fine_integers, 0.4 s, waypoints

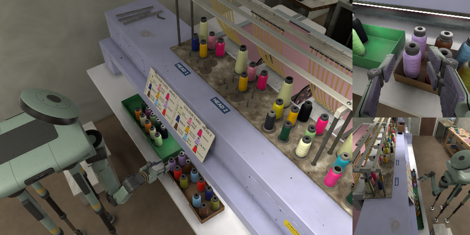R 519 -197 133, 88 28 -39, 30 -95 0, 52. Base. Camera 184 -1057 1561, 31 59 -75, 85 -53 -7
51920,-19732,13315,-24620,-3820,-16268,5232,0,0,0

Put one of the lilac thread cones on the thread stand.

58312,-17990,9386,-24963,-3026,-16515,5233,-3,-2,-2
